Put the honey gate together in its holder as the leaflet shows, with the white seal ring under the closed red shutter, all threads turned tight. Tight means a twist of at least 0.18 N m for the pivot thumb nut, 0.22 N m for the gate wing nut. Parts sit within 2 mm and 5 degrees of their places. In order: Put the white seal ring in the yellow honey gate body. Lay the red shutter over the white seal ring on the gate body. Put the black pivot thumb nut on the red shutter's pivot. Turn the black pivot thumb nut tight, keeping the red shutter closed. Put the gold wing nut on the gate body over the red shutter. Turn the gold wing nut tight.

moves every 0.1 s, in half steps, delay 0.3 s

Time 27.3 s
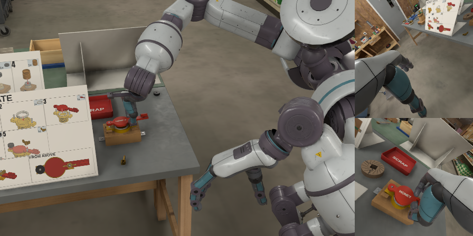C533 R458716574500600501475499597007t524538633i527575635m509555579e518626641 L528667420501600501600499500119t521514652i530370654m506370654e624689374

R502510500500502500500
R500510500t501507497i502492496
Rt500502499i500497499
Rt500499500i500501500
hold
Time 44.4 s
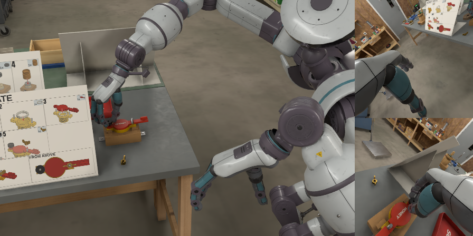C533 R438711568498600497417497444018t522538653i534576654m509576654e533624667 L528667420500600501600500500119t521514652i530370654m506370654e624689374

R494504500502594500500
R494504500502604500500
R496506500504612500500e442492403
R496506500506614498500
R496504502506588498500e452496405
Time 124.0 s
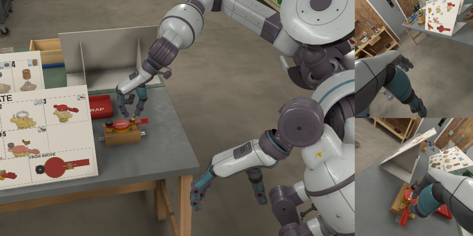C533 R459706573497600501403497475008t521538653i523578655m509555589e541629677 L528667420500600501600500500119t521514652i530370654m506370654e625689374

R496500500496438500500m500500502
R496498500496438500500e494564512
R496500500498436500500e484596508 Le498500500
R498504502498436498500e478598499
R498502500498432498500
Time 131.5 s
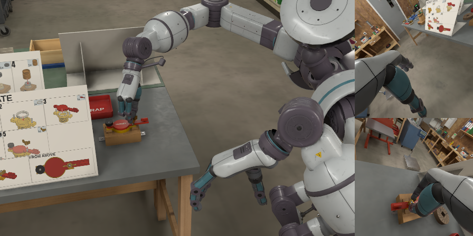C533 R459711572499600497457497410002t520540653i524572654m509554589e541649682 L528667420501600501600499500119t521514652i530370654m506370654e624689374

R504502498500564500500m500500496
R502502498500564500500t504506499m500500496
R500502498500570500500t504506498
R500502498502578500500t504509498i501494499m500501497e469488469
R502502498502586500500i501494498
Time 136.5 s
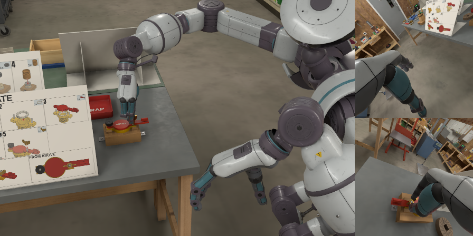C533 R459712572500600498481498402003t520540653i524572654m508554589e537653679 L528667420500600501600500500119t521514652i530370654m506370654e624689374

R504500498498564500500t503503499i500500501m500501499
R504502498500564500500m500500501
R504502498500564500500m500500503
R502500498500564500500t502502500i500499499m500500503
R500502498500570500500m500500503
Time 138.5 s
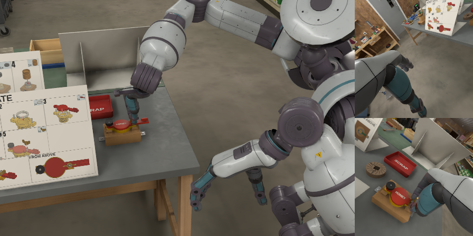C533 R460711573498600503467496594002t521542653i524575655m509554585e518628644 L528667420501600500600499500119t521514652i530370654m506370654e624689374

R500492502500446500500t500501500i500499500m500500502e525486543
R500486502500406500500t500499500i500499500e548480581
R500480504498386502500i500499500e564484603
R500478502498382502500t500498500i500501500e575496616
R498480502496382502500t500496500i499504500m500499504e581510618
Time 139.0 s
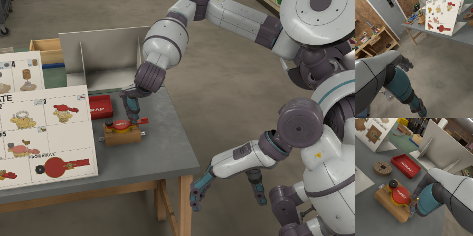C533 R460711573498600503447496585003t521542653i524575655m509555583e520627646 L528667420501600501600499500119t521514652i530370654m506370654e624689374

R498484502496386502500t500497500m500498505e579522608
R498488502496400502500m500498505e568528590
R498490502496412502500m500500503e556510563
R498496500496420500500m500500503e543504545
R496496500496426500500m500501502
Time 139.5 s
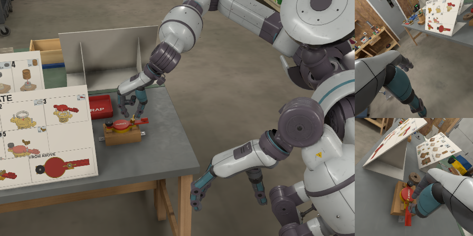C533 R459707573497600502401497511007t521538653i523578655m509554587e536626671 L528667420500600501600500500119t521514652i530370654m506370654e624689374

R498500500496434500500m500501502
R496500502496438500500m500501502e510524518
R496500502496438500500
R494496500496438500500e492568512
R496498500496436500500e484598510 Le500500500
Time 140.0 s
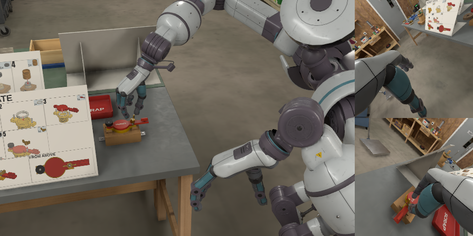C533 R459706572497600499419497441008t521538653i523579655m509554592e545629681 L528667420500600501600500500119t521514652i530370654m506370654e624689374

R498502500498436498500e476600499
R498502500498430498500
R500502498500422498500
R500500498500416498500e449540451
R500508496500406498500
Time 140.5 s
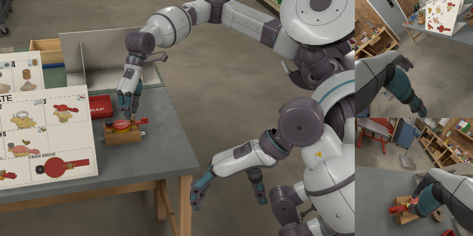C533 R459706572498600497462496408008t521538653i523579655m509554593e543645684 L528667420500600500600500500119t521514652i530370654m506370654e624689374

R500516496500396498500e426528414
R500528496502386498500e420524396
R500530496502388498500i500497499e423514390
R500522496502454498500t500504500i500496499
R500510498504542496500t501502500i501496499
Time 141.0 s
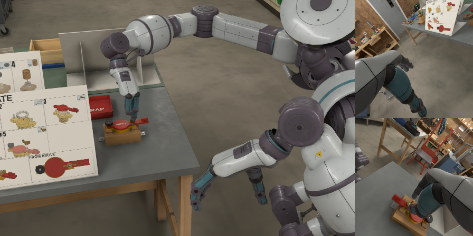C533 R459708572501600496540496408008t521538653i523579655m509554593e530657671 L528667420501600500600499500119t521514652i530370654m506370654e624689374

R500498508504602498500t501506499i501493499m500500497e564492591
R502496508500616498500t501509497i501491497m500499496e578478602
R502496506498610500500t502510497i501490497e576472592
R502500502496598500500t502510497i502491497m500500496
R502500500496588500500i501492498m500500496e557464557
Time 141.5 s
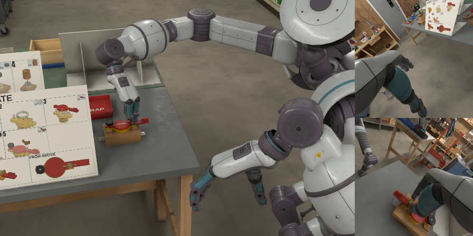C533 R459712571502600498542497409004t521540653i524575654m509554592e527659667 L528667420501600501600499500119t521514652i530370654m506370654e624689374

R502500500496578502500i501493498m500500496
R504498498496570502500m500500496
R504500498498564502500m500500496e524460517
R502502498498564500500t504504500i500499500
R502506500500566500500t502500501m500501498e506480504
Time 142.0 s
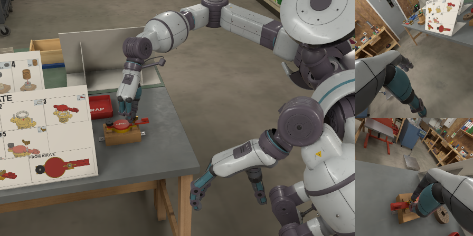C533 R459711573499600498457497410000t520542652i525570653m509553585e541650683 L528667420500600501600500500119t521514652i530370654m506370654e624689374

R502508502500568500500t502499501i500501501m500501500
R502508500500570500500t502500500i500499499m500501500
R502508500500576500500t502498501i500499500m500501499
R502508500500582500500t502496501i500501500e467488467
R502508498500590500500t502495502i500502501e453484449
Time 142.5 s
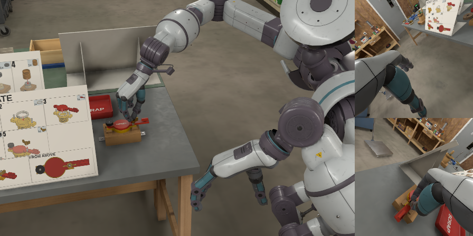C533 R459711573497600498415497447000t520549651i525569653m509554582e545643685 L528667420501600501600500500119t521514652i530370654m506370654e624689374

R502508498502602500500t502495502m500500501e436484429
R504510498502614498500i499502501m500499503e422488406
R502510498504620498500t502494502m500499504e415492388
R502510496504622498500m500499504e417496382
R504512494506620496500m500500504e427466372 Le500504500
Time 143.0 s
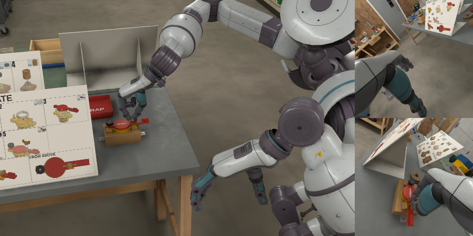C533 R459711573496600499402497521000t519550650i525570654m509555581e536640676 L528667420501600500600499500119t521514652i530370654m506370654e624689374

R504510494506610496500i500501500m500500503e445434371
R502508496506570498500t502492503m500500503e470438411
R502508496504530498500m500500503
hold
Rt502491503
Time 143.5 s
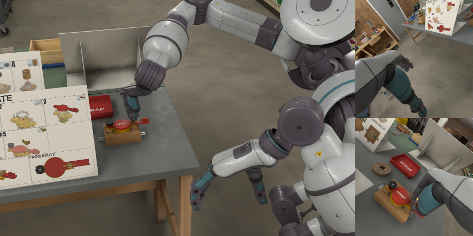C533 R460711573498600502463497593000t519551650i524572655m509554587e520633649 L528667420501600500600499500119t521514652i530370654m506370654e624689374

R500510498502500500500m500500501
R500508498502486500500
R498502500500446500500t502490503i500502500m500500502
R496494502500406500500t501488503i499504500e546484579
R496488502500386500500t502487503i499506500m500500502e562484601
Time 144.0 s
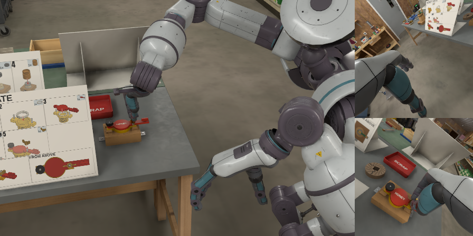C533 R460710573498600503468497595000t520551650i524573655m509554590e518629644 L528667420500600500600500500119t521514652i530370654m506370654e624689374

R498484500498382502500t501490502e573496610
R500482500496384502500t501496501e581510618
R500480500496388502500t500499500e579520608
R498486502496398502500e568522586
R498494502496410502500e558508565
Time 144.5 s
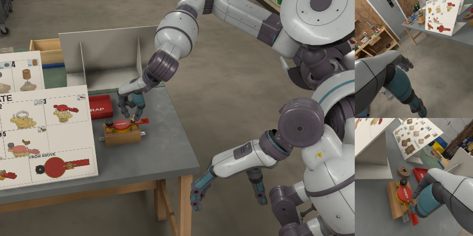C533 R459708573497600502408497540008t521538653i523578654m509554592e529626661 L528667420500600501600500500119t521514652i530370654m506370654e624690374

R498496500496418502500
R498496500496428500500
R498498500496434500500e519518524
R496498500496438500500
R496498500496438500500
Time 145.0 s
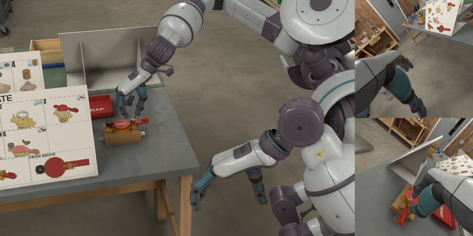C533 R459706572496600500408497460008t521538653i523579654m509554593e543628679 L528667420500600501600500500119t521514652i530370654m506370654e624689374

R496498500496438500500e494570514
R496500500498436500500e484596508 Le498500500
R498502500498436498500e476596497
R498500500498430498500
R500502498500422498500
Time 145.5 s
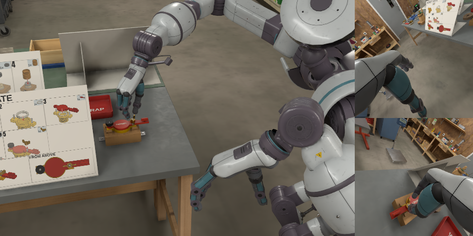C533 R459706572497600497442496419008t521538653i523579654m509554593e545636683 L528667420500600501600500500119t521514652i530370654m506370654e624689374

R500502496500416498500
R500508496500406498500e436534433
R502518498500394498500e428528416
R502526498502386498500e422524398
R502530496502388498500t500501500e425518392
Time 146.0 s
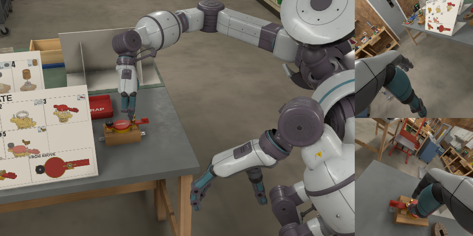C533 R459706572499600496504496400008t521538653i523579654m509554593e537654678 L528667420500600500600500500119t521514652i530370654m506370654e624689374

R500522496502454498500t500504500i500497500e467510451
R500510498504542496500e521502532
R500500508504602496500t500499500i500497500e562492589
R502496508500616498500t500502500i500499500e576482600
R500496504496608500500t502506498i501496498m500500498e576474590
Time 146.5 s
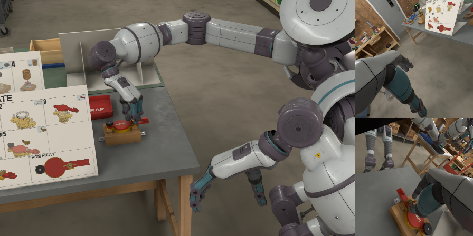C533 R459712571502600497565496424006t521539653i523577655m509554593e522660659 L527667419501600501600499500119t521514652i530370654m506370654e624689374

R500498500496598502500t502512497i502492497m500499496
R500498498496588502500i501491497
R502498500496578500500t502511497m500500496e543460539
R502498500496570500500m500500496
R500500498498566502500t502512497m500500496
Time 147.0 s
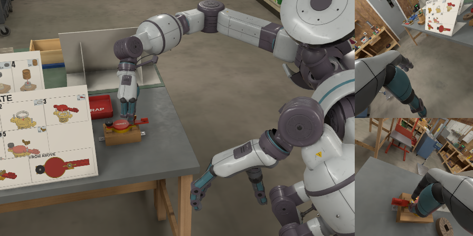C533 R459712572500600498481498402003t521540653i525574653m509554590e537654679 L528667420500600501600500500119t521514652i530370654m506370654e624689374

R500500498500564502500t502511497m500500496
R500500498500566500500m500500496e508482502
R500502498500568500500m500500496
R500502498500568500500m500500497
R500500498500574500500t504511497m500501497
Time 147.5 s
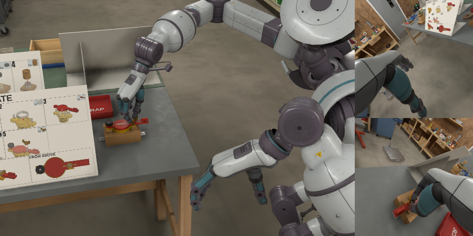C533 R459712573498600498430497429001t520541653i524572653m509554584e545645685 L528667420500600501600500500119t521514652i530370654m506370654e624689374

R500502500500582500500e465488467
R500502498502590500500m500502498
R500502498504602500500e434482428
R500504498504614500500e422484408
R500504500504620500500e417488392
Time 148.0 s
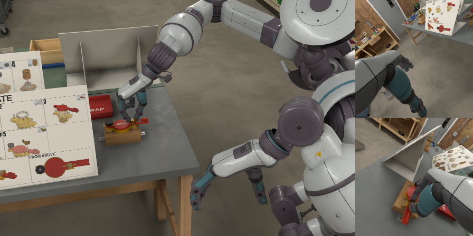C533 R459712573497600498401497486001t520542652i524572653m509555579e541643682 L528667420501600500600499500119t521514652i530370654m506370654e624689374

R500504500504620498500e419492382
R500506498504620496500e431464374
R500504498506610496500e445432373
R500502498506572498500t503508498i500496499e470440415
hold
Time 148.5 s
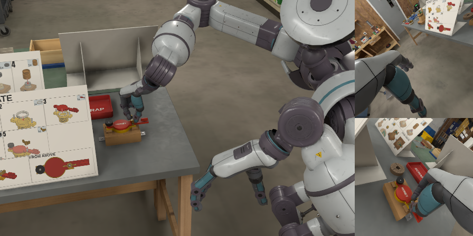C533 R460711573497600500432498573001t520543652i524572653m509556578e525640661 L528667420501600500600499500119t521514652i530370654m506370654e624689374

hold
R500504504
Rm500500501
R500502500502480500500t502504499i501497499
R498494500502438500500t500501500i500499500m500500499e527486547
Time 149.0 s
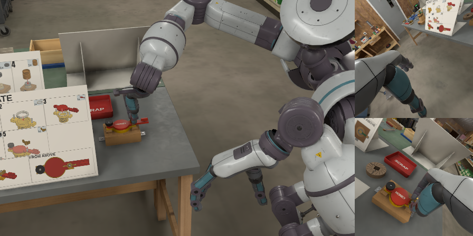C533 R460711573498600503467497594001t520544652i524573653m509556578e518631645 L528667420501600500600499500119t521514652i530370654m506370654e624689374

R500488502500400500500t500499500i500501500m500500499e550478581
R500482504498384500500e569484608
R500480502498382500500t500497500m500500502e577500618
R498480502498382502500t500496501i499502501m500500505e581510614
R498484500496388502500t500496501i499503501m500497507e576518600
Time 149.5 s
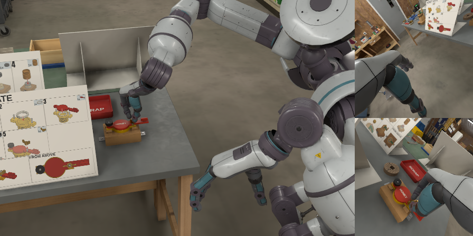C533 R459710573497600503428496570001t521544652i524573653m509556578e523628652 L528667420500600501600500500119t521514652i530370654m506370654e624689374

R498488502496402502500m500500507e566522582
R498492500496412502500t501498500i500502500m500500504e553512561
R498496500496420500500m500500503e541506543
R498498500496428500500i500501500m499500503
R498500502496436500500
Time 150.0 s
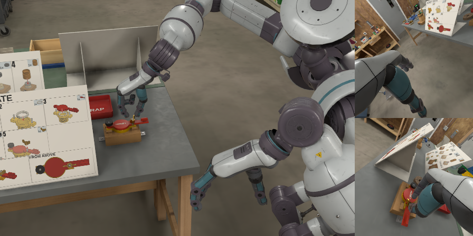C533 R459706573496600501401497484006t521539653i523577655m509554586e540629676 L528667420500600501600500500119t521514652i530370654m506370654e624690374

R496498502496438500500m500500503
R496498500496438500500m500500503
R496498498496436500500e490572510
R498500498498436500500m500500502e482596504
R498502502498436498500m500500502
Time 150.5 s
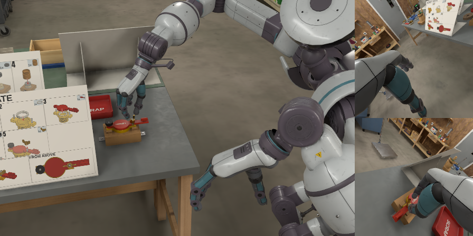C533 R459706572497600499424497435008t522538653i524578654m508555589e546633683 L528667420500600501600500500119t521514652i530370654m506370654e624689374

R498502502500428498500
R498498498500420498500
R500504496500414498500
R500512496500404498500e434536428
R500520496500392498500e426528410
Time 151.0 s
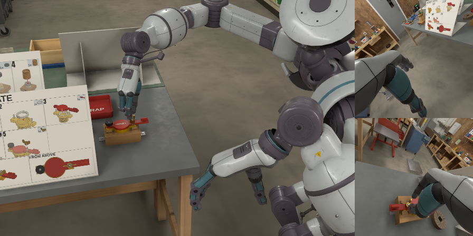C533 R459706572498600497478496403008t522538653i524578654m509554593e541650682 L528667420500600500600500500119t521514652i530370654m506370654e624690374

R502526496502384498500e419522392
R502532496502388498500e425520392
R502518496502426498500
R502506498504468498500
hold
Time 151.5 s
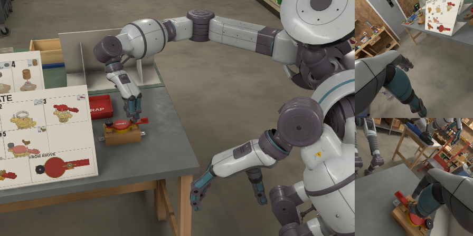C533 R460710572501600496561496421008t522538653i524578654m509554593e526659665 L528667420501600500600499500119t521514652i530370654m506370654e624689374

hold
hold
R496502500500542498500t500502500i500498500
R496502500500584498500t500504500i500497500e552500579
R500500506500608500500t500499500
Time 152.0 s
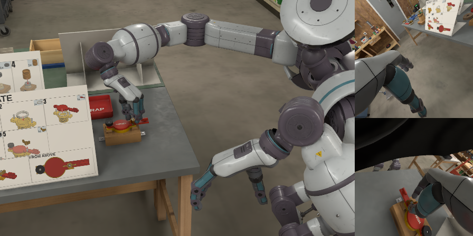C533 R460711572503600498577496437008t522538653i524578654m509554593e520660655 L528667420500600500600500500119t521514652i530370654m506370654e624689374

R502496506498608502500i500497500e576482600
R502498504496604502500t500499500i500501500
R500496502496598502500t501508499i501495499m500500498e568468574
R500498500496588500500t502515496i502489496m500499496
R500498500496578502500t503519495i503483495
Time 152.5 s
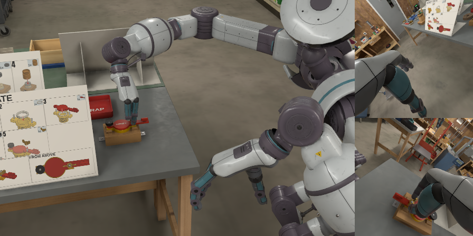C533 R459712572501600498516498401008t521537653i524576655m509554593e530658671 L528667420500600501600500500119t521514652i530370654m506370654e624689374

R502500500496570502500t502517495m500500496e533460527
R502498500496568502500t502517495i501489497m500500496
R502500498498566502500t502517495i501489496m500500496
R502500498500564502500t503518495i501489496m500500496e506506506
R500502498500564500500t504518495m500500496e500536506
